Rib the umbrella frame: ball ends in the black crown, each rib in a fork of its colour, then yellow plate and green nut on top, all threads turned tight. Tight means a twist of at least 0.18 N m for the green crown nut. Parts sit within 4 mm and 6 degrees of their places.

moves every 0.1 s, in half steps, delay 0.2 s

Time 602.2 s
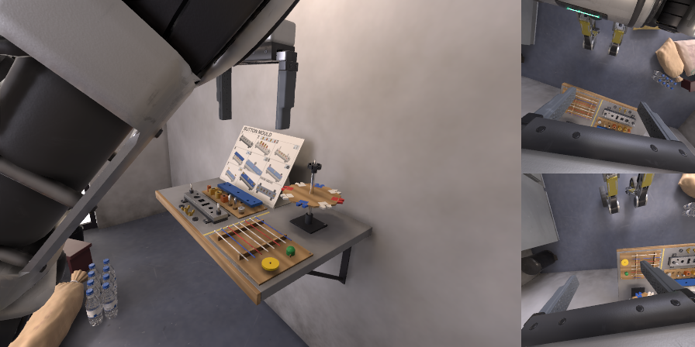C518 R497511348500600500426500568110e494484281 L420507381500600500427500568110e356475405

hold
R500496500 L500496500
R500484500e500484500 L500484500e500484500
R500470500e502468499 L500470500e500468500
R500458500e500458500 L500458500e500458500
R500450500e497456503 L500450500e502458499
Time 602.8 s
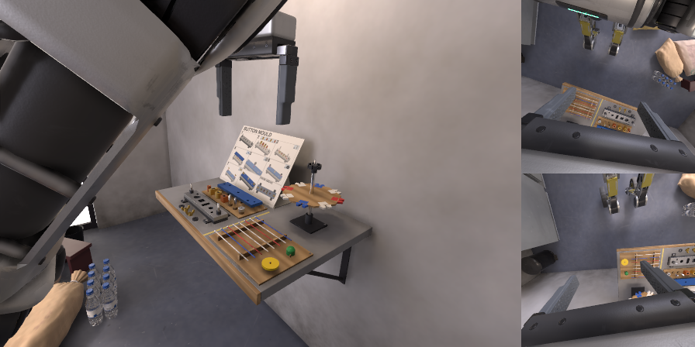C518 R497508348500600500426500568110e493482281 L420504381500600500427500568110e356474404

R500450500e497456503 L500450500e503458497
R500456500e498458501 L500458500e500460500
R500462500e500460500 L500462500e500460500
R500464500e502460499 L500462500e498460501
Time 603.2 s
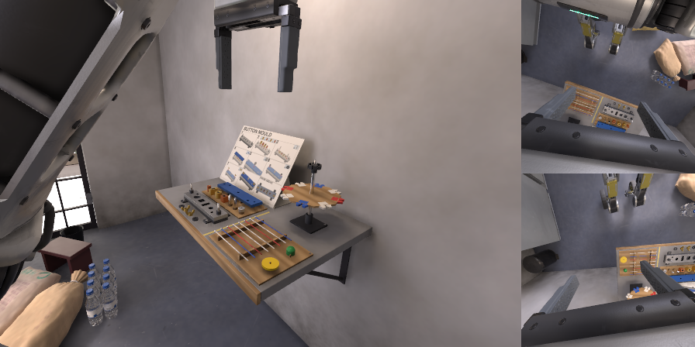C518 R497498348500600500426500568110e493473281 L420493381500600500427500568110e356465404

R500460500e502460499 L500460500e500458500
R500458500e500458500 L500458500e500458500
R500458500e500458500 L500458500e500458500
R500460500e500460500 L500460500e500458500
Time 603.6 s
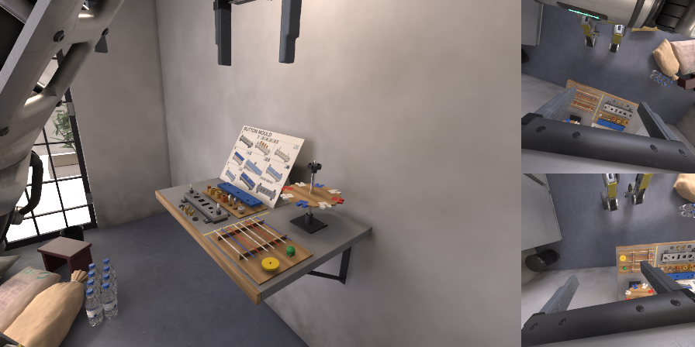C518 R497489348500600500426500568110e493464281 L420485381500600500427500568110e356456404

R500468500e503462497 L500470500e497462503
R500482500e505474496 L500482500e497472503
hold
hold
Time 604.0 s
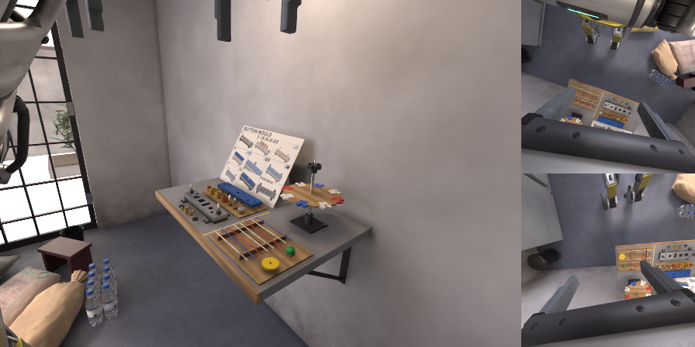C518 R497481348500600500426500568110e493455281 L420477381500600500427500568110e356447404

hold
hold
hold
B505500500
B516500500
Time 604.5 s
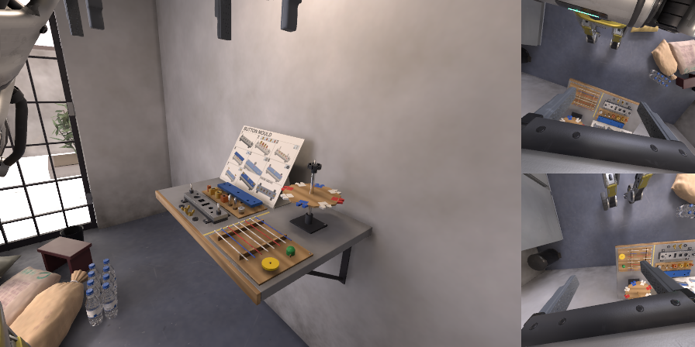C518 R497481348500600500426500568110e494454281 L420477381500600500427500568110e356445405

B528500500
B539500500
B548500500
B556500500
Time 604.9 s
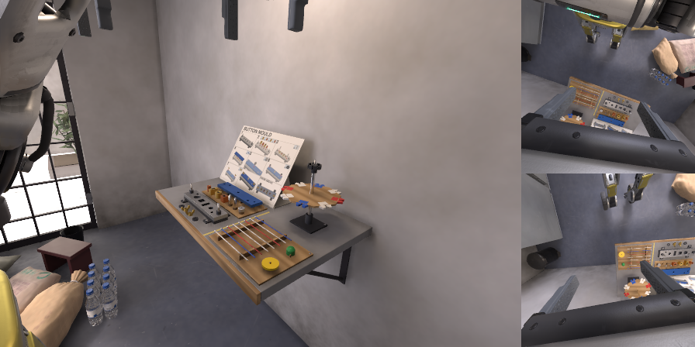C518 R501481352500600500426500568110e498454286 L424476385500600500427500568110e360445409

B561500500
B564500500
B564500500
B562500500
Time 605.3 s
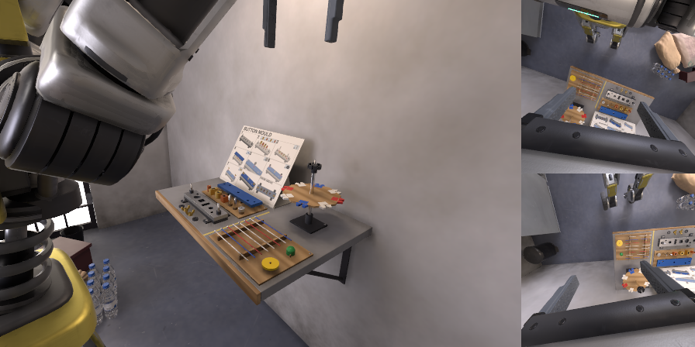C518 R517481369500600500426500568110e514454303 L440477403500600500427500568110e376445426

B558500499
B551500499
B543500500
B534500500
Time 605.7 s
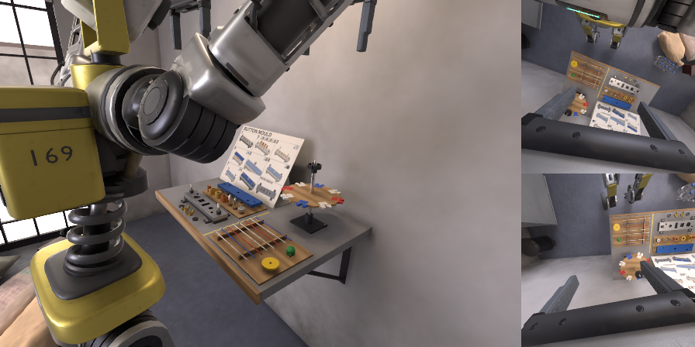C518 R536481390500600500426500568110e532454323 L459477423500600500427500568110e395445447

B523500500
B510500500
hold
hold
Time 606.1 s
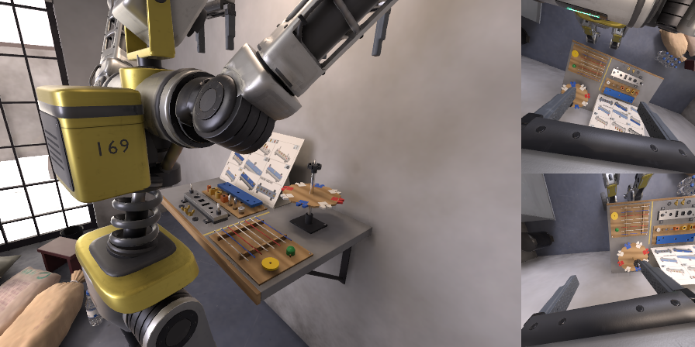C518 R547481402500600500427500568110e543454335 L470477435499600500427500568110e406445458

hold
hold
hold
hold
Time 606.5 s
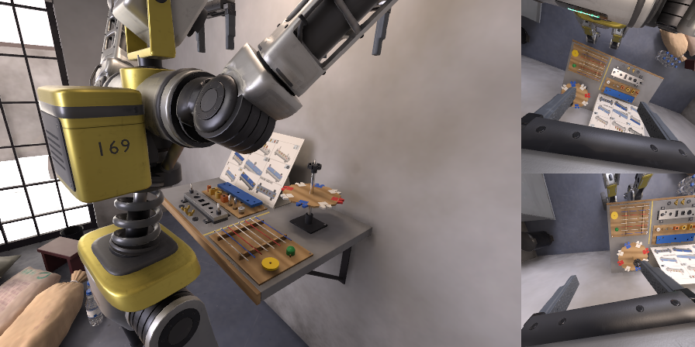C518 R546481401500600500426500568110e543454335 L469476434500600500427500568110e406445458

hold
hold
R503502500502504499500
R505502503505508496500
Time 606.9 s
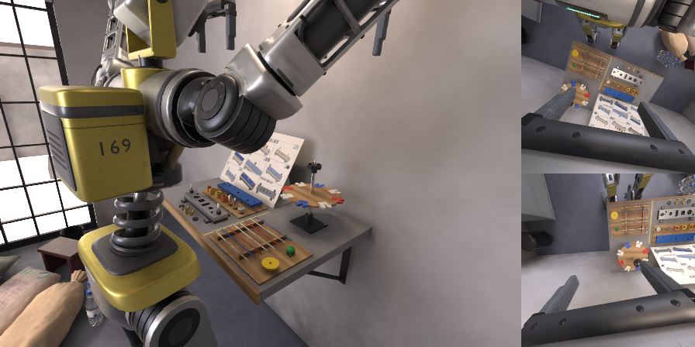C518 R547481401500600500426500568110e543454335 L470477435500600500427500568110e406445458

R508502503506512495500
R514502504509516495500e492494485
R518502505512522492500e487492479
R520504504515526490500e487494477
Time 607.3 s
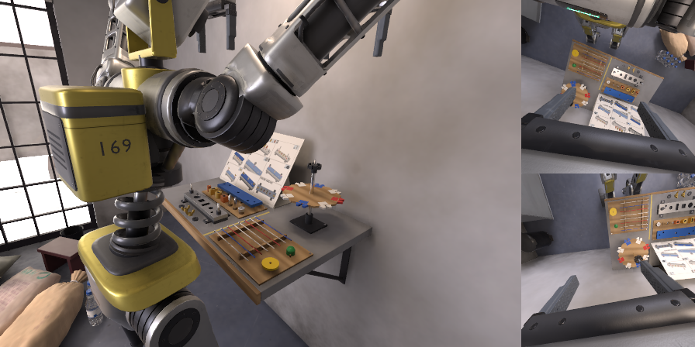C518 R548481402502600502430500572110e543454334 L470477435500600500427500568110e406445458

R525504504518530490500e486496472
R531502505520532490500e486494469
R534502505523536490500e485496465
R537502502529538491500e483498459
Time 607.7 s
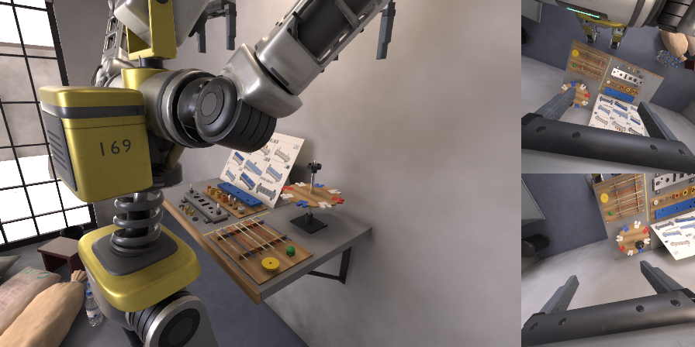C518 R552482403510599512445496584110e540452329 L470477435500600500427500568110e406446459

R541500501532540491500e480500456
R544498499536542492500e479502455
R546498497539542495500e479504452
R544496496543542497500e478508450
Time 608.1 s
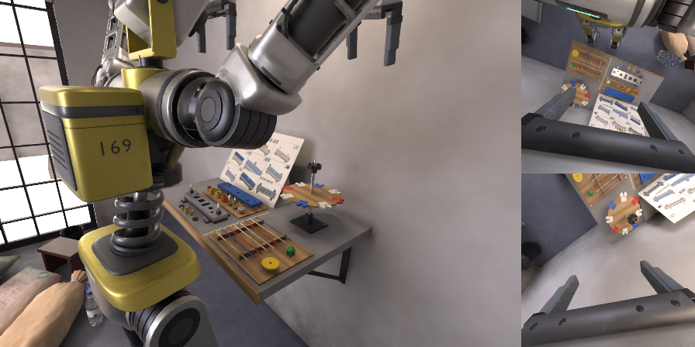C518 R561482403523593527470480593110e537452320 L470477435500600500427500568110e406445459

R543496494547542499500e478512448
R540494491551540503500e477516446
R535492491553536506500e477520443
R530492492558532508500e478526445
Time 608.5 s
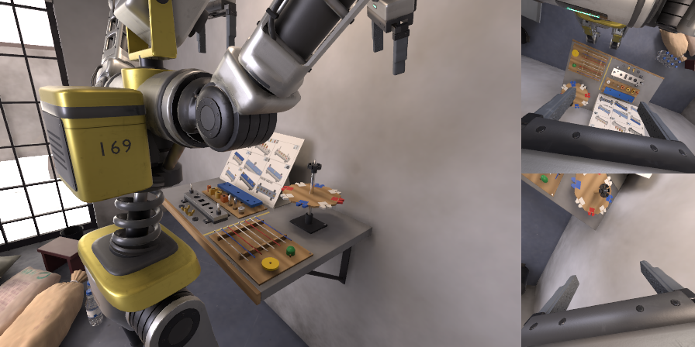C518 R571482403537581546500451587110e532453309 L470477435500600500427500568110e406445459

R525488492562526512500e480532443
R516484491564520515500e481538445
R508480493567512516500e484544448
R499472496567504513500e488550450
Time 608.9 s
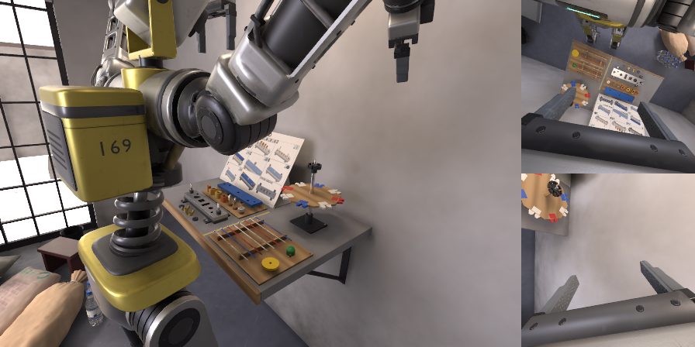C518 R577480401546559567522420555110e527459297 L470477435500600500427500568110e406445459

R493458495565494501500e496560453
R489438494559484480500e507570459
R485418492553478454500e520578469
R475408490545476433500e530580482
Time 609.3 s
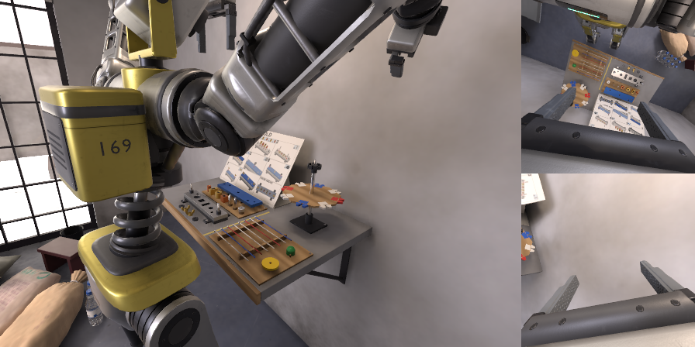C518 R578473399545523586530405509110e525470286 L470477435500600500427500568110e406445459

R455412491540476425500e539578493
R435424493538476419500e544574504
R414440496537476417500e549570516
R395454496535474416500e550562523
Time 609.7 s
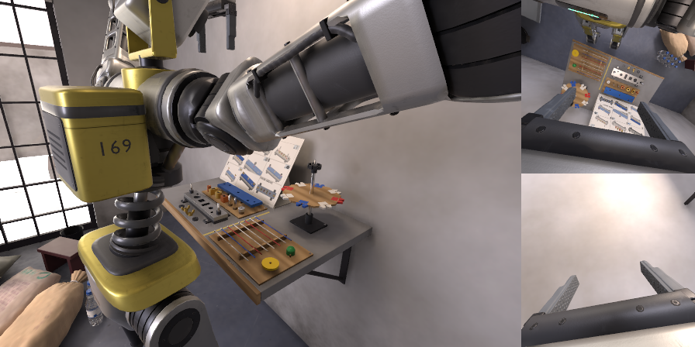C518 R571455397527473593488404476110e531487281 L470477435500600500427500568110e406445458

R378472498534472414500e553550536
R365494498532470416500e553538542
R360516498530468415500e549528547
R360538495528466414500e549518553
